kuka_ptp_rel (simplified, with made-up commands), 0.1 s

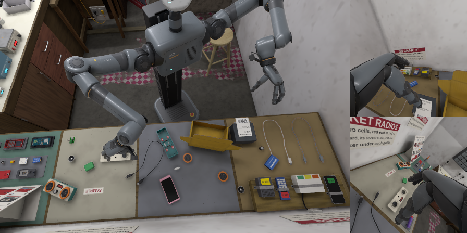R joints 19 114 -23 122 80 -100 132, 431 -521 295, 2 -1 -100, -24 -97 1, 96, tips 17 -13 122, 29 106 123, 6 107 125, -18 107 121. L joints 29 111 -14 123 -96 37 -112, 537 210 392, 36 -40 -84, -93 -21 -30, 96, tips 17 13 122, 29 -106 123, 6 -107 125, -18 -107 121. Torso joints 712. Base. Camera 680 -323 1097, -34 15 -93, 48 88 -3

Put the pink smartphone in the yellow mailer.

R: PTP_REL {A1 0.01, A2 -0.39, A3 0.14, A4 -0.12, A5 -0.23, A6 -0.33, A7 -0.03}
L: PTP_REL {A1 -0.08, A2 0.06, A3 -0.09, A4 -0.11, A5 0.12, A6 -0.18, A7 -0.18}
SET_base({forward 0.0, left 0.0, turn_left 3.18})
